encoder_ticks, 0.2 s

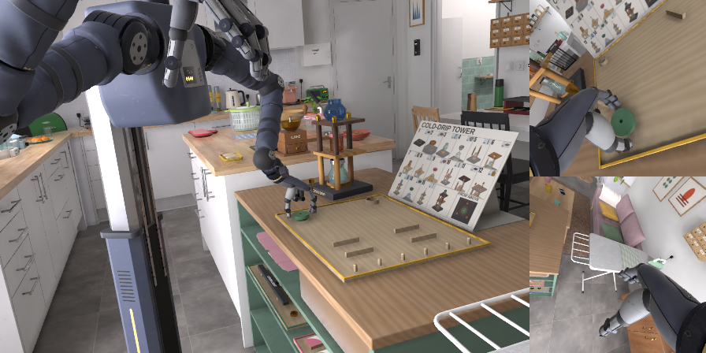R joints -18 69 60 117 81 -98 8, 374 -500 499, 0 0 -100, 100 0 0, 96, tips 15 -12 123, 21 106 124, 4 106 125, -13 107 122, -28 104 102. L joints 46 59 -119 115 -5 -77 140, 301 324 34, 0 1 -100, -79 -61 0, 69, tips 15 -5 124, 23 -89 125, 6 -89 125, -10 -40 66, -22 -39 60. Torso joints 876. Base. Camera 564 -992 496, -27 93 -24, 96 25 -9
1844,2836,2731,3374,2968,932,2142,96,15,-12,123,21,106,124,4,106,125,-13,107,122,-28,104,102,2567,2719,692,3359,1996,1172,3642,69,15,-5,124,23,-89,125,6,-89,125,-10,-40,66,-22,-39,60,876,0,0,2048

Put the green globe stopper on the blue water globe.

1843,2836,2730,3373,2968,933,2142,96,15,-12,123,21,106,124,4,106,125,-13,107,122,-28,104,102,2558,2711,694,3345,1992,1177,3647,69,15,-4,124,23,-89,125,6,-88,125,-10,-40,66,-21,-39,60,876,0,0,2048
